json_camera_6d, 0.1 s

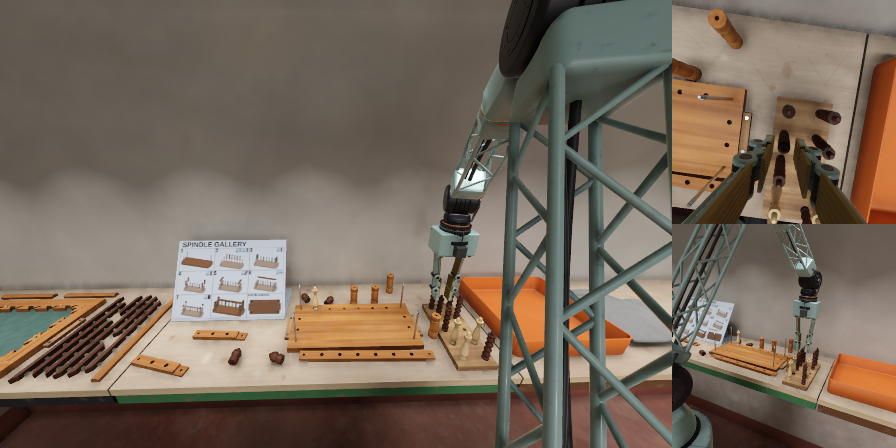R 376 243 793, 0 94 34, 100 -1 3, 32. Base. Head -21 20. Camera 1482, 0 -94 -34
{"arm": {"position": [0.376, 0.243, 0.793], "rotation": [-0.028, -0.340, 0.940, 1.000, -0.009, 0.027], "gripper": 0.032}, "base": [0.000, 0.000, 0.000], "head": [-0.366, 0.349]}

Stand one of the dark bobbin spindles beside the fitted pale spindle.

{"arm": {"position": [0.376, 0.242, 0.793], "rotation": [-0.028, -0.340, 0.940, 1.000, -0.009, 0.027], "gripper": 0.000}, "base": [0.000, 0.000, 0.000], "head": [-0.366, 0.349]}
